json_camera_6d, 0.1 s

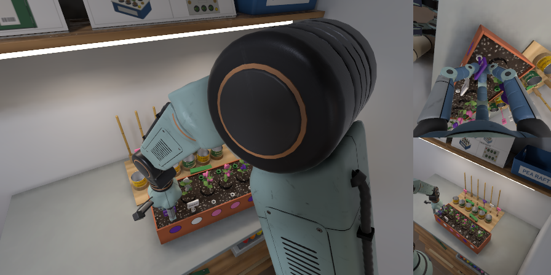R -116 224 624, 0 71 70, -41 -64 65, 3, tips 0 -14 146, 6 4 146, -5 3 146. Base. Camera 1574, 0 -77 -63
{"arm": {"position": [-0.116, 0.224, 0.624], "rotation": [-0.910, 0.293, -0.294, -0.415, -0.640, 0.646], "gripper": 0.003, "thumb": [0.000, -0.014, 0.146], "index": [0.006, 0.004, 0.146], "middle": [-0.005, 0.003, 0.146]}, "base": [0.000, 0.000, 0.000]}

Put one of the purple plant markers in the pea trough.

{"arm": {"position": [-0.116, 0.230, 0.628], "rotation": [-0.910, 0.293, -0.295, -0.415, -0.642, 0.645], "gripper": 0.000, "thumb": [0.000, -0.006, 0.143], "index": [-0.004, -0.002, 0.140], "middle": [0.005, -0.003, 0.140]}, "base": [0.000, 0.000, 0.000]}
